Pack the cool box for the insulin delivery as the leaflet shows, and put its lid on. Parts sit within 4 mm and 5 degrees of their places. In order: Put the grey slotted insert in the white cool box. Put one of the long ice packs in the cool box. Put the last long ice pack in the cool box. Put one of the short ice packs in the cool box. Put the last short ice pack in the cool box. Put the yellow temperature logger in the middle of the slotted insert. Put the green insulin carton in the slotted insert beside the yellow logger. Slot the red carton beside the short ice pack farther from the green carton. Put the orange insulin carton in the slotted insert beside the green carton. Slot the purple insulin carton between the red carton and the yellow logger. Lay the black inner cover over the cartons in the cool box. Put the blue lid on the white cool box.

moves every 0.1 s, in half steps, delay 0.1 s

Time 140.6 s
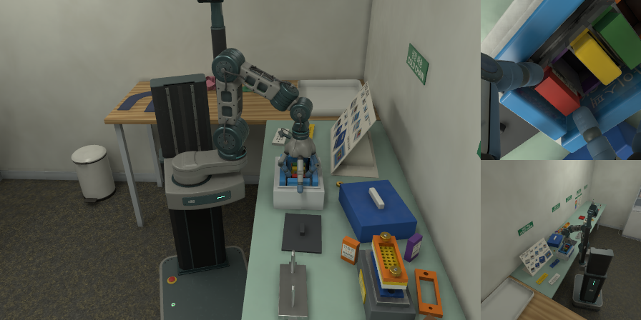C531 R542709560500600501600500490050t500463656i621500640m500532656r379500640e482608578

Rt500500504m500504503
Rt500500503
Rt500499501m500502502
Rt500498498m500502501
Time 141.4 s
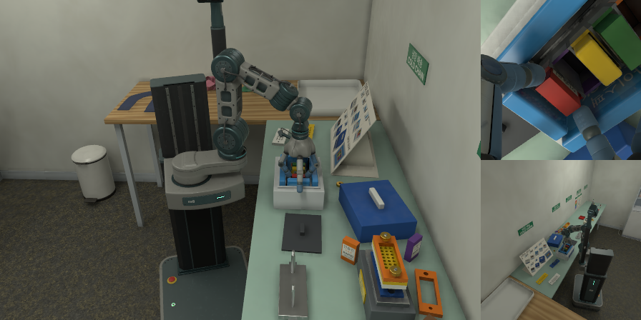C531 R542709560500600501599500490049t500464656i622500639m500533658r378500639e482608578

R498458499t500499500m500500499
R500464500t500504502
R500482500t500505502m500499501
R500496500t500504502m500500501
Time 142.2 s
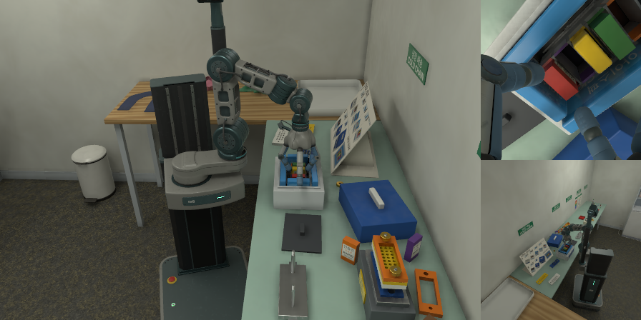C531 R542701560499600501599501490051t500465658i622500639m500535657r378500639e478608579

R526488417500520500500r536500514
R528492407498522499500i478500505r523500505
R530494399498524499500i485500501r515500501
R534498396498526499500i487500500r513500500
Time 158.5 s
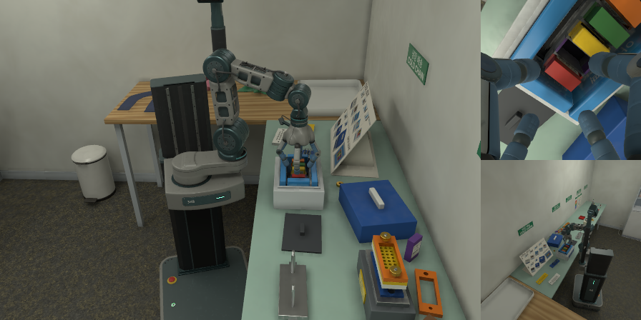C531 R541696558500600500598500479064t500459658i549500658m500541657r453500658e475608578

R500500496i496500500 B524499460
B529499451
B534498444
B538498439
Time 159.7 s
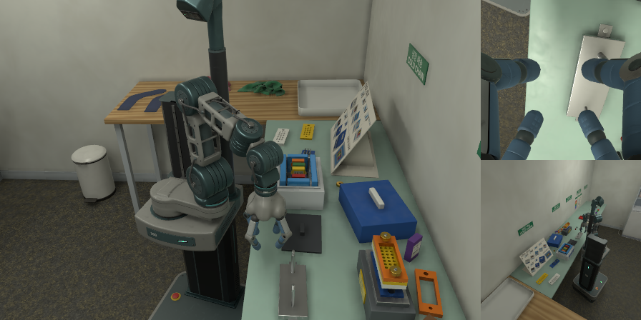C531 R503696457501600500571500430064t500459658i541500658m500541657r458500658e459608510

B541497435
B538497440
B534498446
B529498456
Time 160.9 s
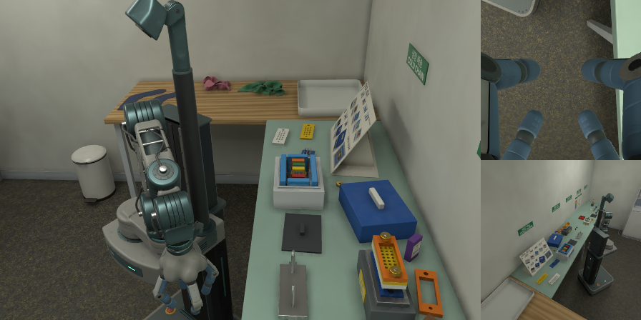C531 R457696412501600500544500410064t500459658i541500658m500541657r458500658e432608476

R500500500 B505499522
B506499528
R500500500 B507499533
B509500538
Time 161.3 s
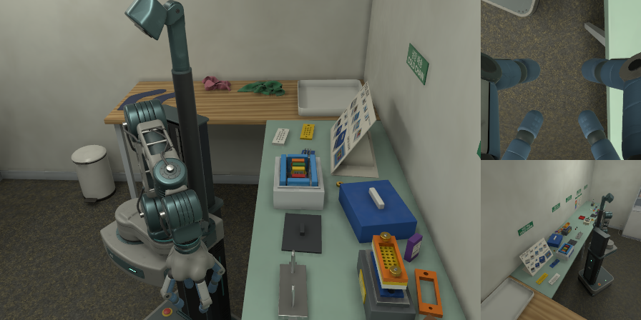C531 R462696413501600500550500413064t500459658i541500658m500541657r458500658e433608476

B510500542
B511500547
B512500552
B513500557
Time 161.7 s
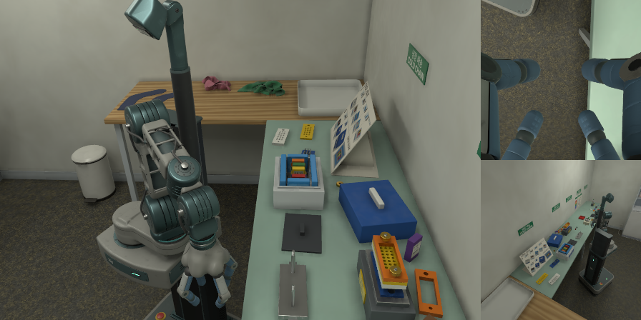C531 R471696416501600500560500420064t500459658i541500658m500541657r458500658e434608475

B514500562
B515500566
R501500503 B515500570
B516501574
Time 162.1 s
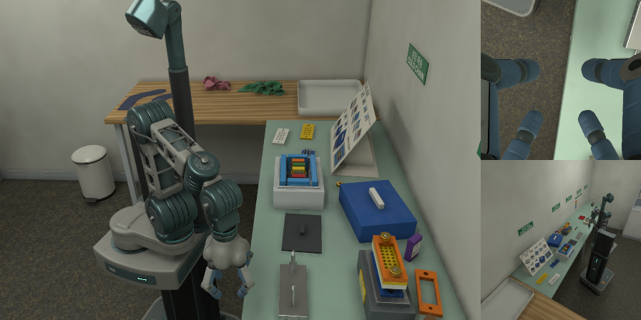C531 R483696422501600500573500431064t500459658i541500658m500541657r458500658e437608474

B517501577
B518501579
B519501582
B520501585
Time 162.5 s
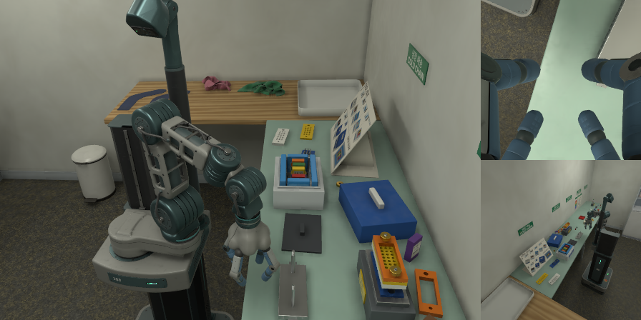C531 R496696433501600500586500448064t500459658i541500658m500541657r458500658e440608473

B520501588
B520502589
B520502591
B520502591
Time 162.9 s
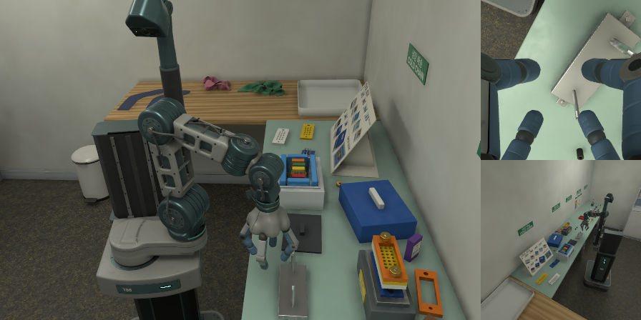C531 R508696449500600500596500471064t500459658i541500658m500541657r458500658e444608474

B521502590
B521502590
B521502591
B521502591
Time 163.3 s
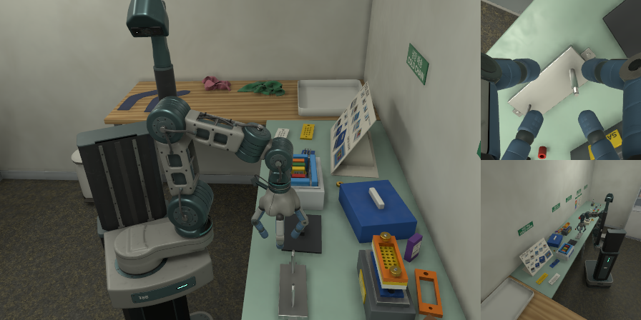C531 R517696468500600501600500497064t500459658i541500658m500541657r458500658e448608475

B521502589
B520502587
B520502586
B520502584
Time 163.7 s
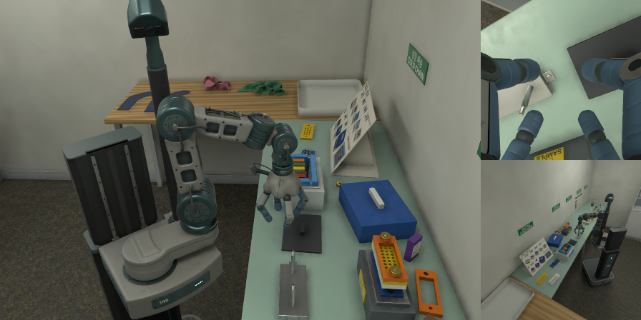C531 R520696488500600501597500523064t500459658i541500658m500541657r458500658e452608478

B519502582
B518502579
B518502576
B518502573
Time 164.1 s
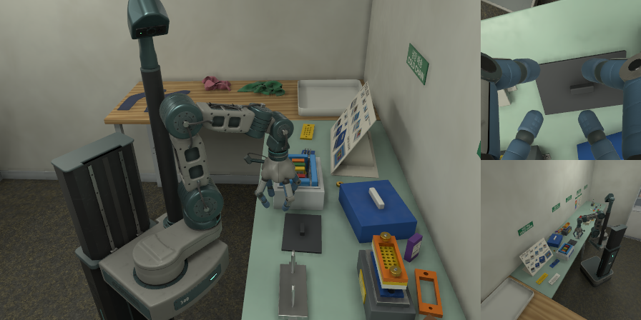C531 R518696508500600501589500546064t500459658i541500658m500541657r458500658e454608481

B517502570
B516502566
R500500500 B515502562
B514502558
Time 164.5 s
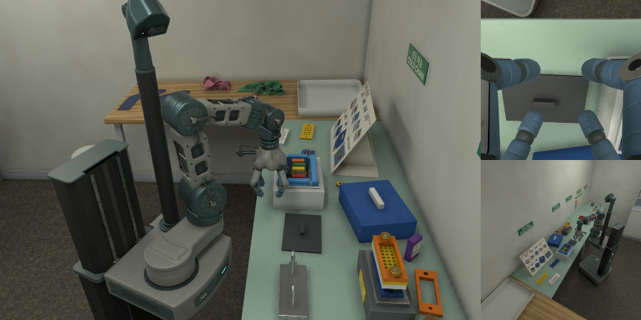C531 R512696524500600501576500565064t500459658i541500658m500541657r458500658e456608484

B513502554
B512502549
B511502545
R501500498 B510502541
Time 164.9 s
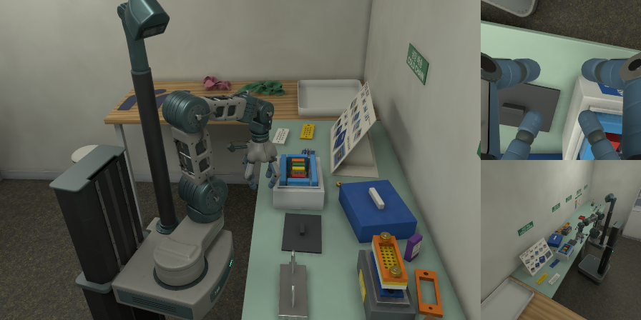C531 R505696536500600501564500577064t500459658i541500658m500541657r458500658e457608487

B509502536
B508501531
B506501527
B505501524
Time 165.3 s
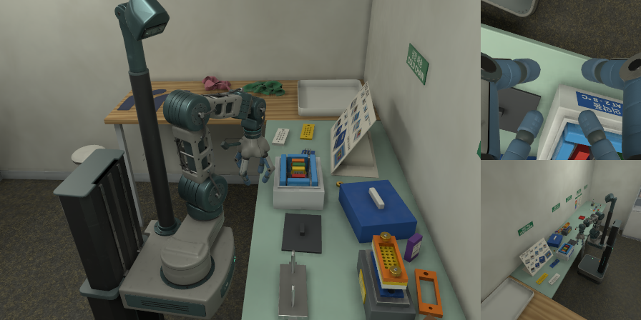C531 R500696543500600501555500584064t500459658i541500658m500541657r458500658e457608489

B504501519
B503501514
R503500499 B502501508
hold
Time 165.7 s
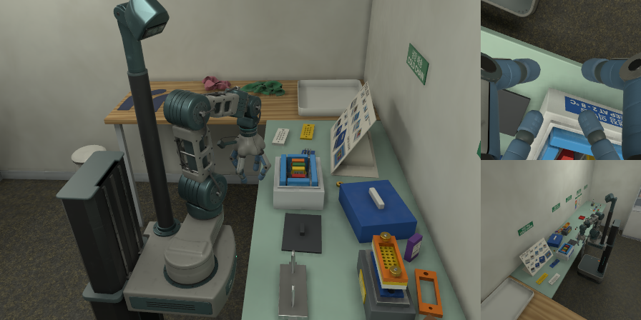C531 R496696546500600501550500587064t500459658i541500658m500541657r458500658e457608490

hold
hold
hold
R529500483500502500500 B500500500
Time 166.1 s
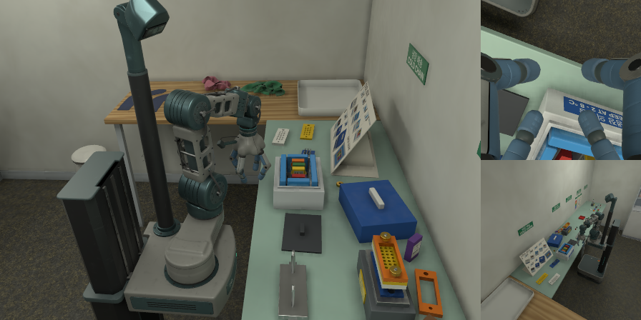C531 R496696546500600501549500587064t500459658i541500658m500541657r458500658e458608490

R559500467500506500500
R586500453500508500500
R600500447500508500500
R604500444500510500500
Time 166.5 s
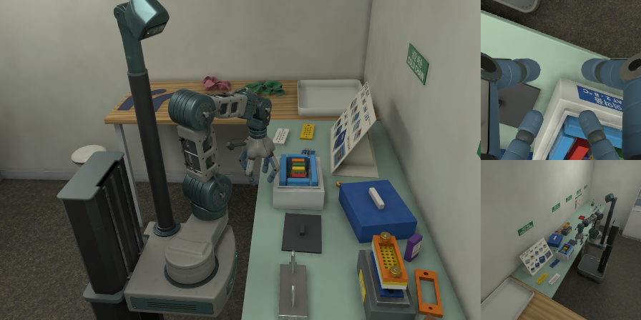C531 R507696541500600501552500585064t500459658i541500658m500541657r458500658e461608489

R606500443500510500500
R606498443498510499500
R606498443498510499500
R606500443501508498500
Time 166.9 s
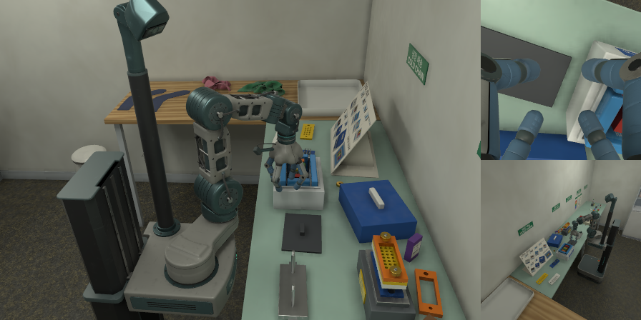C531 R529696529499600500558500582064t500459658i541500658m500541657r458500658e474608490

R606500443501508498500
R608498444499510497500e572508502
R607498446498510499500
R604498447501510498500
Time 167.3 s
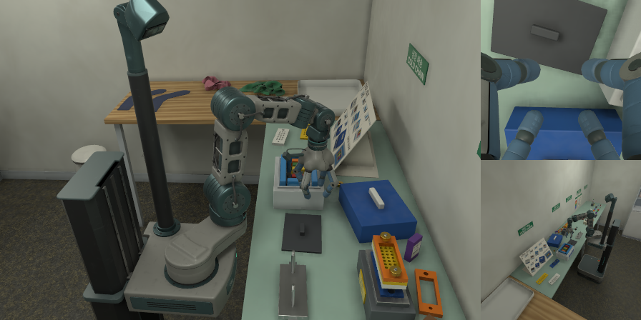C531 R552696517499600500563500578064t500459658i541500658m500541657r458500658e489609489

R606500443501510498500
R606500443499510497500
R605500445498510499500
R604500442501510498500
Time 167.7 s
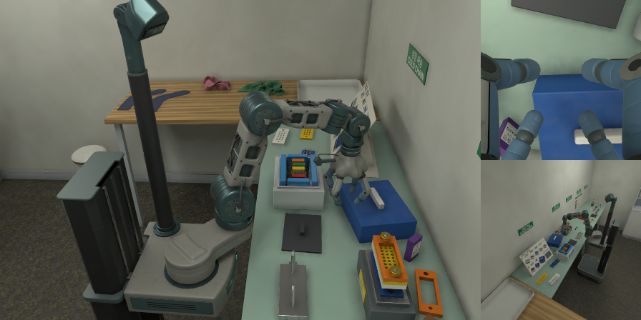C531 R575696505499600500569500573064t500459658i541500658m500541657r458500658e507613487

R603502437501510498500
R600504433501510498500
R599508435499510497500
R597514439499508497500
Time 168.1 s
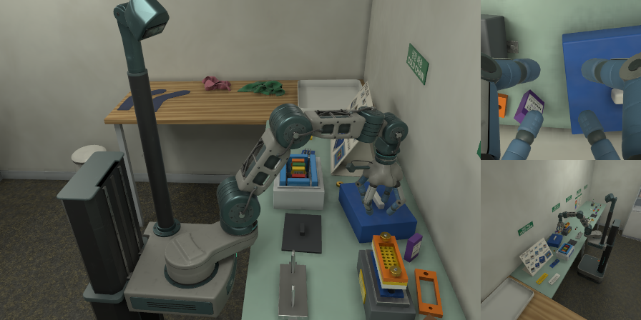C531 R596696492499600500574501568064t500459658i541500658m500541657r458500658e526621481

R593518443501508498500
R582522451501508498500
R566520461501506498500
R537512480
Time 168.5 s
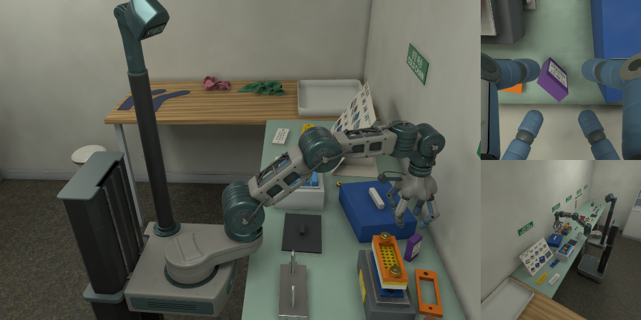C531 R616700480499600500578501563064t500459658i541500658m500541657r458500658e544636473

hold
R502498501
hold
hold
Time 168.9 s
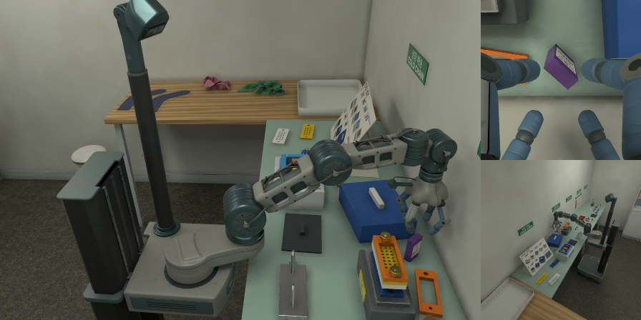C531 R620702477500600500578500562064t500459658i541500658m500541657r458500658e549642470

R500522500
R500546500
R500556500498500499500
R500552500
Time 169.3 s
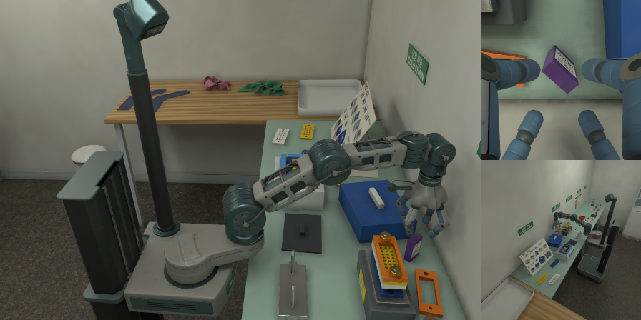C531 R620706477500600500578500562064t500459658i541500658m500541657r458500658e549642471

R500542500
R500534500
R500518500
hold
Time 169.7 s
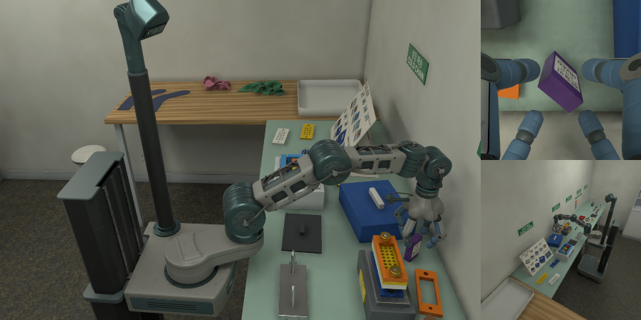C531 R620716477500600500578500562064t500459658i541500658m500541657r458500658e549643472

R500500500
hold
hold
Rt500512500i488500500m500488500r512500500
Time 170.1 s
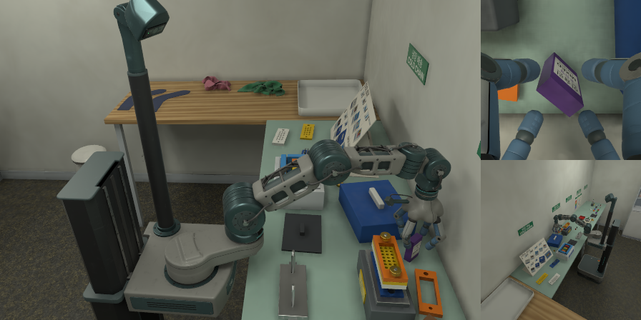C531 R620717477500600499578500562064t500459658i541500658m500541657r458500658e549643472

Rt500503499i494500499m500496499r505500499
Rt500503500i495500500m500497500r504500500
Rt500505500i495500500m500495500r506500500
Rt500504500i495500500m500496500r505500500
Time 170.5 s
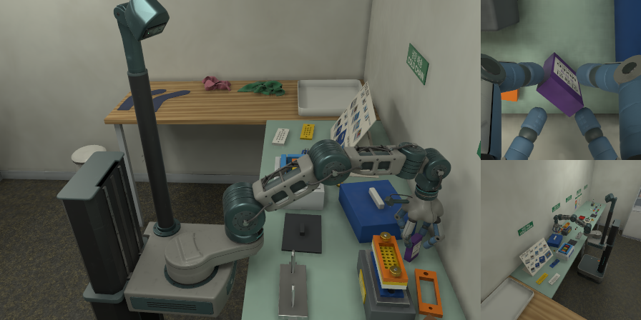C531 R620717477500600499578500562053t500464657i534500658m500536657r464500657e549643472

Rt500505500m500495500r505500500
Rt500502499i497500499m500498499r503500499
Rt500505498i492500497m500493497r507500497
Rt500508497i488500495m500487495r511500495
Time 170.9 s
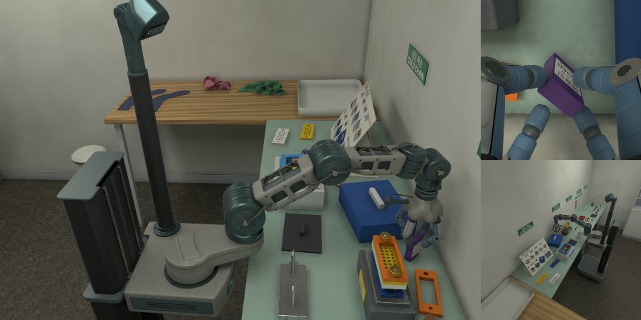C531 R620717477500600499578500562045t500469657i529500657m500533657r470500657e549643472

Rt500508497i489500495m500486495r511500495
R500490500t500509497i492500497r508500497
R500476500
R500458500i497500499
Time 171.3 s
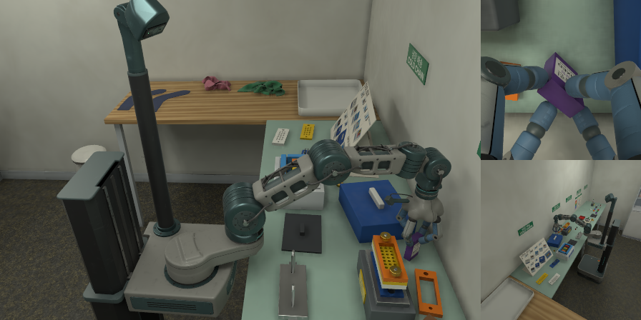C531 R620715477500600499578500562043t500470657i519500653m500531657r481500652e549643472

R500446500r501500500
R496446504500494500500
R488456512500484500500
R479462521500474500500e479474514
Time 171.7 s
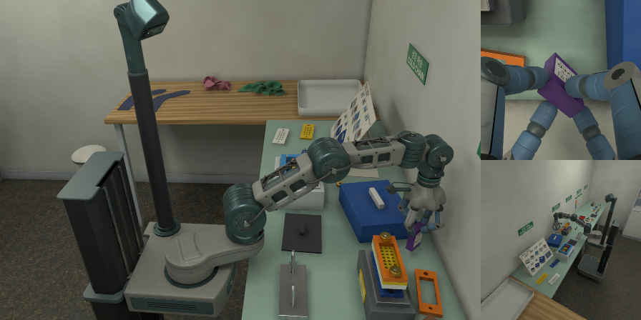C531 R620705478501600500576500564043t500470657i519500653m500531657r481500653e548641472

R470466530500464500500t500508497i498500499m500488496e472466520
R464468536500458500500e470462521
R462470537502458501500t500507498i499500500r500500501e466464519
R464474536501462503500r500500501e471472514
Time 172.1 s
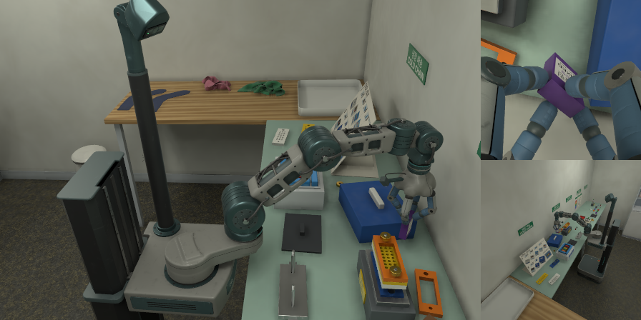C531 R614698484501600500557500582043t500470657i519500654m500531657r481500653e542634475

R468480533499468502500r501500500
R478488522500478500500m500489497r499500500
R488494510500490500500t500506498i500500499m500490497r498500500
Ri501500500m500491497r497500501
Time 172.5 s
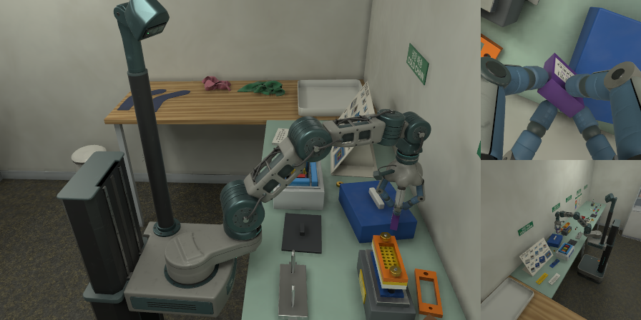C531 R608694490501600500539500592043t500470657i520500654m500531657r481500654e537628478

R502500501t500505498m500492497
hold
Rt500505499i506500502r494500502
hold
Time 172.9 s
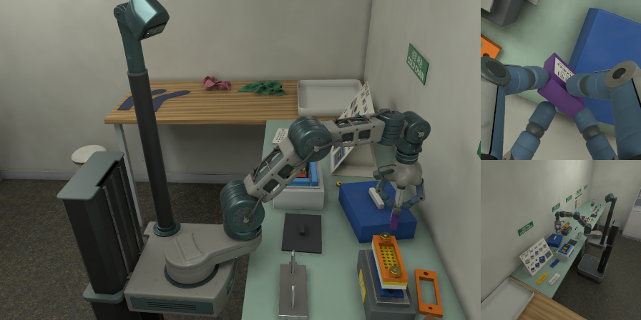C531 R608694490500600500539500592043t500469657i521500654m500532657r478500654e536628478

Ri506500502r494500502
Ri506500502r494500502
Ri506500502r494500502
Ri506500502r494500502
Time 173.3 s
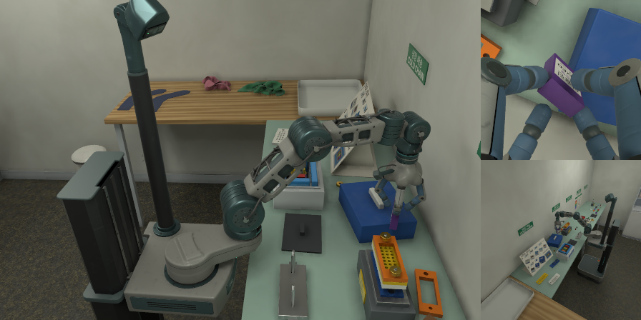C531 R608694490500600500539500592043t500469658i528500656m500532657r471500657e536628478

Ri506500502r494500502
Ri506500501r494500501
Ri506500501r494500501
Ri506500501r494500501
